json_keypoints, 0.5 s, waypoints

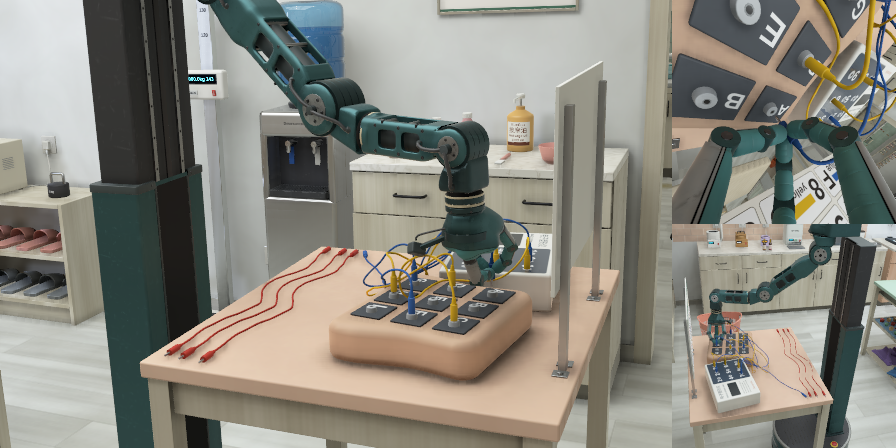R 588 -79 118, 10 65 -76, 4 76 65, 3, tips 0 -6 147, 11 6 150, -10 6 150. Base. Camera 912 -1449 552, -39 89 -24, 92 39 -4
{"arm": {"points": [575.9, -156.5, 208.7, 587.5, -87.6, 110.5, 588.4, -70.1, 125.6], "thumb": [0.0, -5.8, 146.9], "index": [10.7, 6.2, 150.0], "middle": [-10.0, 5.8, 149.7]}, "base": [0.0, 0.0, 0.000]}

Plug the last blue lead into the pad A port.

{"arm": {"points": [576.1, -157.7, 197.4, 588.0, -86.1, 101.3, 589.0, -71.0, 114.9], "thumb": [0.0, -6.2, 147.1], "index": [0.0, 0.3, 143.9], "middle": [0.3, 0.2, 143.7]}}
